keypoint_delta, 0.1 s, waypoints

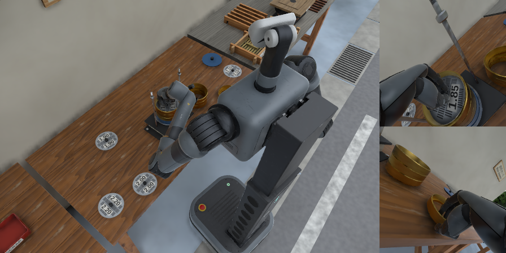R 258 1248 1065, -14 93 35, -39 -37 84, 22, tips 17 27 124, 25 66 125, 6 66 124, -14 66 121. L -106 1110 938, 1 100 2, 66 1 -75, 8, tips 17 -35 123, 24 -58 125, 6 -60 125, -13 -53 121. Base. Camera 1274, 0 82 58, 100 0 0

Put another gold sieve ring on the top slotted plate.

R501501500498499504502502496t500504500i500498500m500497500r500498500 L501500501495499503504499491t502487496i499508497m500506498r500500500 B500500500
